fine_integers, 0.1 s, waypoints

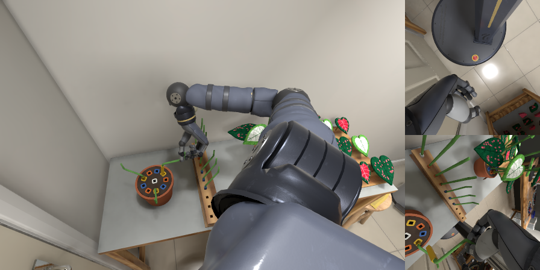R 344 -350 1084, -7 68 -73, -63 -60 -50, 0, tips 13 25 124, 19 41 116, 5 35 96, -9 33 67, -20 34 63. L -96 309 594, -61 52 -59, -40 44 80, 21, tips 15 -29 124, 21 -64 125, 4 -65 125, -12 -65 122, -28 -67 109. Base. Head -56 49. Camera 94 -65 1636, 37 -55 -75, -83 -56 0
34449,-34978,108368,-23034,7799,3964,0,1329,2513,12351,1916,4134,11640,545,3528,9642,-908,3293,6671,-1958,3380,6276,-9592,30851,59395,9591,-22964,-11217,2083,1486,-2862,12439,2092,-6436,12543,414,-6452,12505,-1241,-6514,12168,-2769,-6729,10926,0,0,0,-9775,8489

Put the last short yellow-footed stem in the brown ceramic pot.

37630,-35876,109575,-23784,6669,4460,0,1362,3230,12236,1937,3968,11552,539,3408,9573,-965,3259,6700,-1859,3399,6268,-9496,30837,59379,9495,-23037,-11253,2091,1483,-2865,12488,2090,-6446,12543,415,-6482,12572,-1243,-6509,12171,-2764,-6743,10917,2,-1,-2,-9656,8442
